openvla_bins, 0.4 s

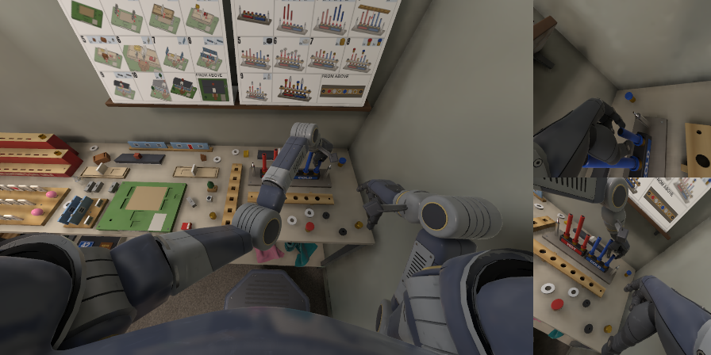R 282 82 511, 0 56 83, 3 -83 56, 70, tips 15 -11 123, 15 104 124, 6 43 74, -10 40 67, -22 39 60. L 219 -65 734, 3 56 83, -79 53 -32, 12, tips 15 -28 124, 16 -67 125, 7 -43 69, -10 -40 59, -22 -40 54. Base. Camera 700, 0 -56 -83

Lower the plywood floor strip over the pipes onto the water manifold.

123 127 169 128 128 128 121 128 139 129 128 117 130 128 128 128 128 129 127 129 128 127 124 113 89 128 122 119 122 129 145 128 128 112 128 127 128 132 128 128 130 129 129 132 128 128 128
